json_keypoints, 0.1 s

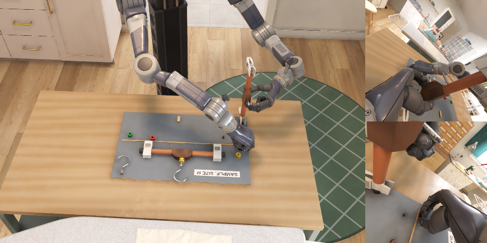R 648 20 26, 0 0 -100, 50 86 0, 13, tips 16 31 124, 24 59 125, 6 59 125, -10 40 62, -21 39 56. L 537 83 162, -28 -94 -17, -94 24 25, 35, tips 14 -22 124, 24 -72 125, 7 -71 125, -10 -43 56, -22 -42 51. Base. Camera 1444 -514 1266, -61 22 -76, 34 94 0
{"right": {"points": [648.2, 20.1, 146.5, 639.7, 5.6, 26.5, 656.4, 34.4, 26.5], "thumb": [15.6, 30.7, 123.9], "index": [23.7, 59.4, 125.4], "middle": [6.1, 58.6, 125.1], "ring": [-9.6, 40.5, 61.5], "little": [-20.7, 39.4, 55.8]}, "left": {"points": [570.7, 196.4, 183.0, 511.0, 89.6, 169.3, 562.5, 76.7, 155.6], "thumb": [14.5, -21.5, 124.4], "index": [24.0, -72.1, 125.3], "middle": [6.9, -70.6, 125.0], "ring": [-9.9, -42.9, 55.7], "little": [-21.9, -42.1, 50.7]}, "base": [0.0, 0.0, 0.000]}

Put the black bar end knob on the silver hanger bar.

{"right": {"points": [648.3, 20.1, 146.9, 643.1, 11.4, 26.9, 653.1, 28.7, 26.9], "thumb": [16.5, 48.1, 118.8], "index": [21.9, 49.5, 122.4], "middle": [5.5, 49.0, 121.1], "ring": [-9.7, 40.5, 58.6], "little": [-20.7, 39.3, 53.8]}, "left": {"points": [570.9, 196.5, 183.0, 518.4, 87.9, 167.4, 555.4, 78.6, 157.6], "thumb": [15.0, -35.5, 121.5], "index": [23.1, -64.9, 124.0], "middle": [6.8, -64.5, 123.1], "ring": [-10.0, -43.1, 55.7], "little": [-21.2, -41.3, 51.3]}, "base": [0.2, 0.1, 0.000]}
